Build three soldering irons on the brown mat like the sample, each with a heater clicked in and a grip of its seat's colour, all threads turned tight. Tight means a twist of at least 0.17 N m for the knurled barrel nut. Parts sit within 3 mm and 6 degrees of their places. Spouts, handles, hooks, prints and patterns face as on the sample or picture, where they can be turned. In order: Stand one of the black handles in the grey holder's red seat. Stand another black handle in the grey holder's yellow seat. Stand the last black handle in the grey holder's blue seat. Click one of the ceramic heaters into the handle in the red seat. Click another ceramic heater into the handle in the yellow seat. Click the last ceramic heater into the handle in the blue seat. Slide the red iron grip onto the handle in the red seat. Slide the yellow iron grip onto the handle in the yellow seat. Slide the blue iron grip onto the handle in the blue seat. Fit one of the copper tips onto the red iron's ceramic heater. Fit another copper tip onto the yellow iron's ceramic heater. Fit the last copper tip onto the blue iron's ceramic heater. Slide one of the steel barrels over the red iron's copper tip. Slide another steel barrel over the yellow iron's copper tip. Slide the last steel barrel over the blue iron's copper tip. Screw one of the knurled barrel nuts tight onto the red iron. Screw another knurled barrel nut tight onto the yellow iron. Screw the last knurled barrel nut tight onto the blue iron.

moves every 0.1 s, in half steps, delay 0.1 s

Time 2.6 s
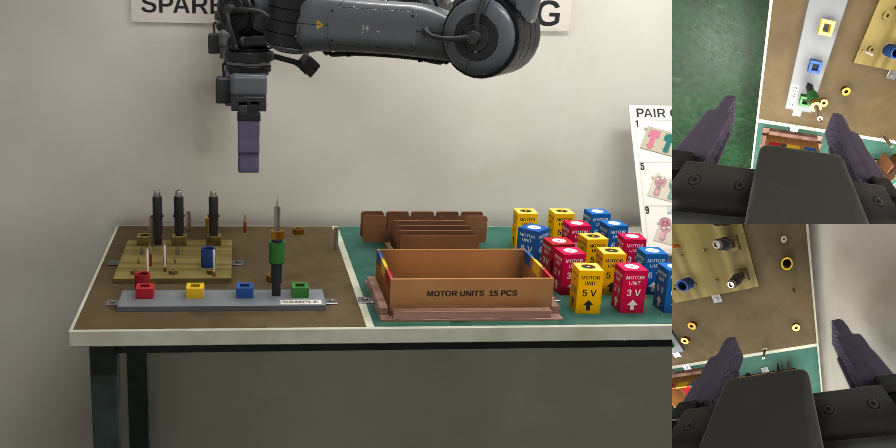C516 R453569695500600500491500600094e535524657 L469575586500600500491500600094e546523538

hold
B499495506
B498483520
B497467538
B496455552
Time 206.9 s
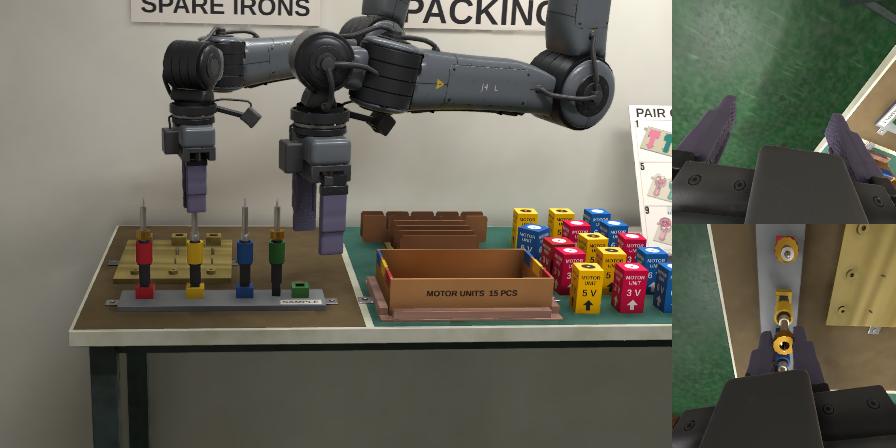C516 R448597602500600500469500595020e516538657 L495586527500600500468500595094e577542564

hold
R500502500
R500504500
hold
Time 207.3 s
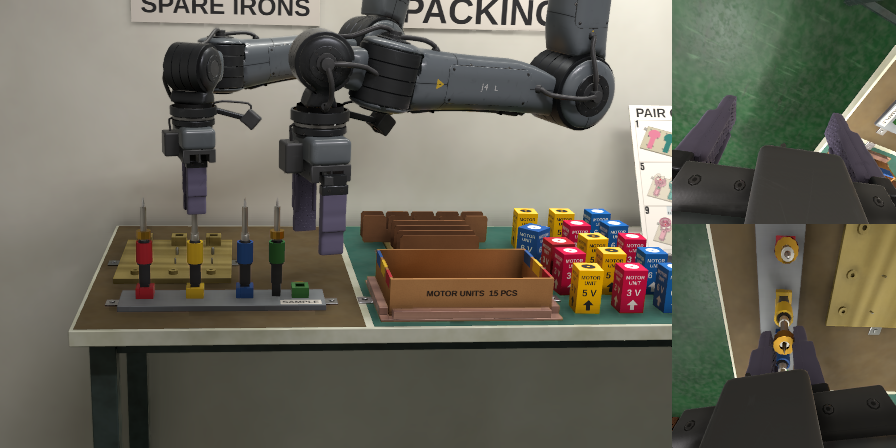C516 R448598602500600500469500595020e515538658 L495586527500600500468500595094e577542564

hold
hold
R500522498e483496506
R500542498e476496513
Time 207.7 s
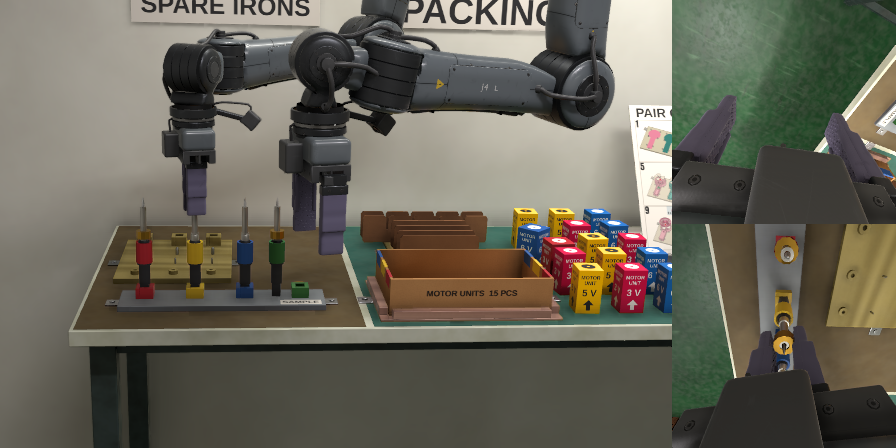C516 R448598601500600500469500595020e515538658 L496586527500600500468500595094e577542564

R498540502
R500528502500500500500
R500516500
R502512500500504500500
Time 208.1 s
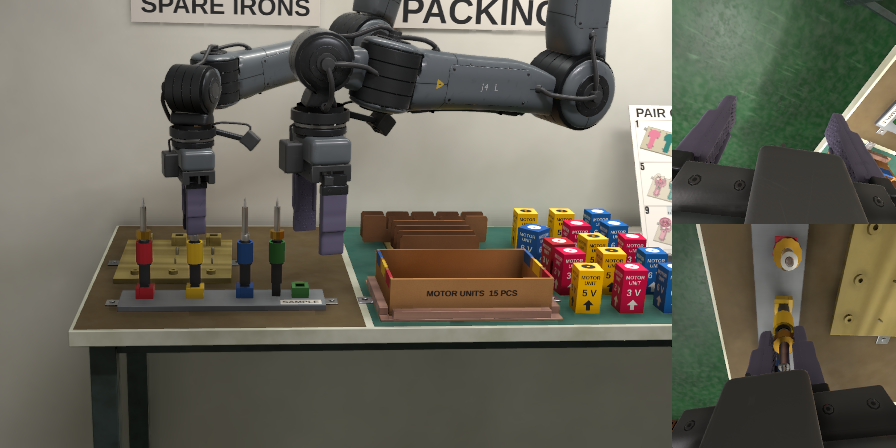C516 R447606602500600500469500595020e511537660 L495586527500600500468500595094e577542564

R502510500500528500500
R504510501500558500500
R502504500500580500500
R502504500500594500500
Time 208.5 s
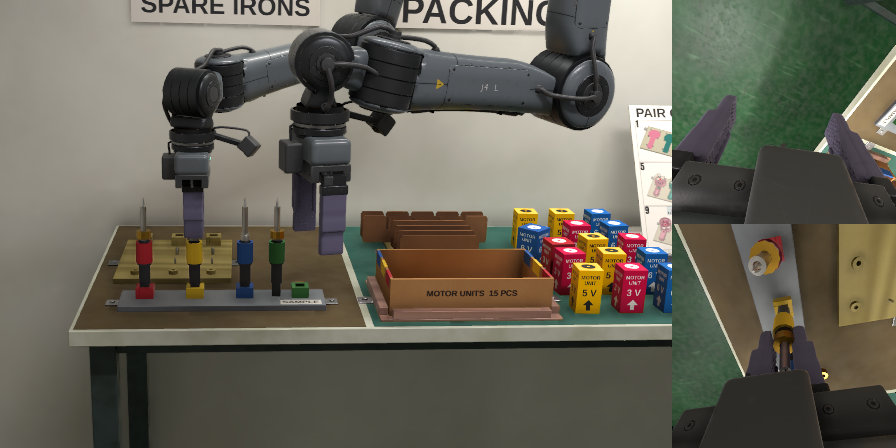C516 R447607602500600500491500600020e512537660 L495586527500600500468500595094e577542564

R502504500500600500500
R502504500500602500500
R502504500500600500500
R502504500500600502500
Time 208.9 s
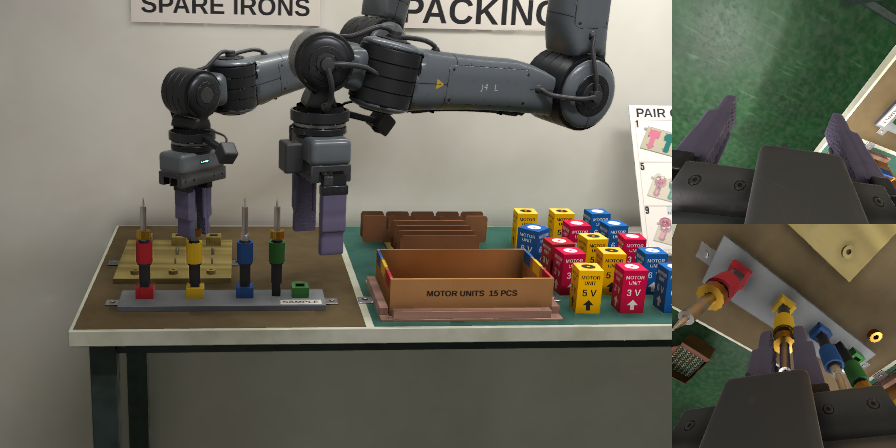C516 R447607601501600500567499574020e516538658 L495586527500600500468500595094e577542564

R502504500500602502500
R502504500500602500500
R502504502500600500500
R502504502500602500500
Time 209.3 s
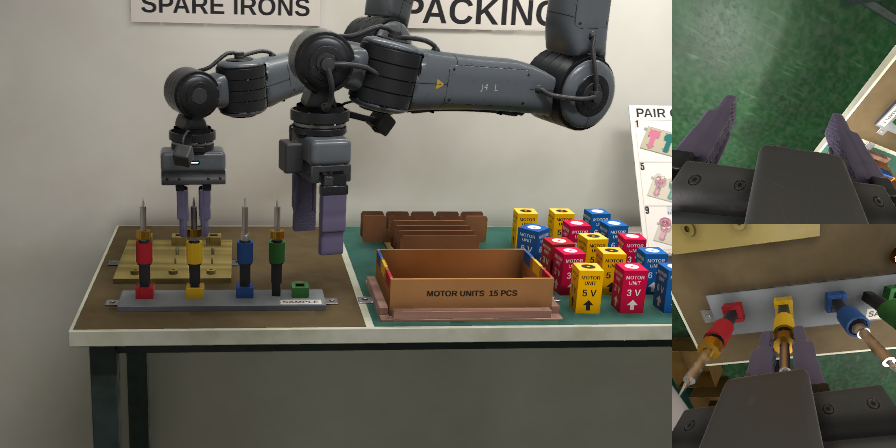C516 R447607601501600500600499508020e518538656 L495586527500600500468500595094e577542564

R502504500500602502500e504496483
R502504500500600500500
R500504500500600500500
R502504500500600500500e500496484
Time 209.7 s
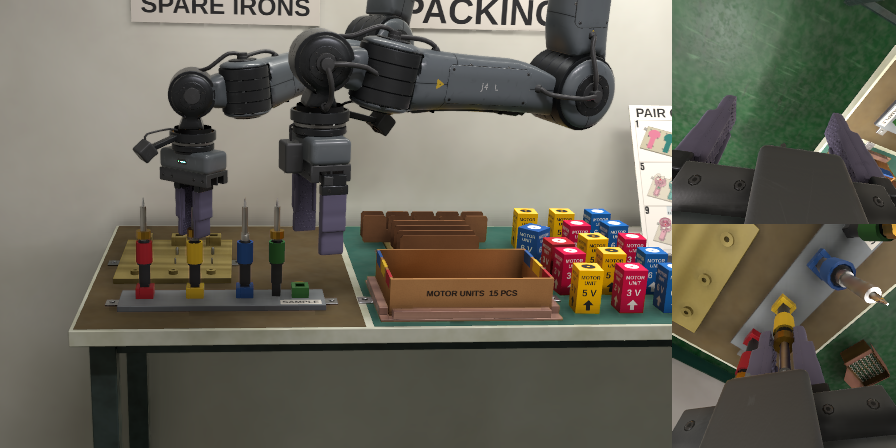C516 R447607602500600500577500437020e518537651 L495586527500600500468500595094e577541564

R502504500500590500500e502500498
R502504502500572500500
R502504502500542500500e502500500
hold
